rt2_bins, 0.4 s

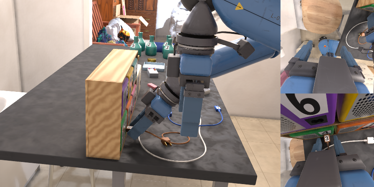R 646 -33 839, 61 0 -79, 0 -100 0, 40. L 531 176 981, 0 0 -100, 0 -100 0, 94. Camera 584 690 1206, 7 -94 -34, -99 -9 5

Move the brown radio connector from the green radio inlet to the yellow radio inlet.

0 129 128 127 128 128 128 254 128 128 128 128 128 128 0
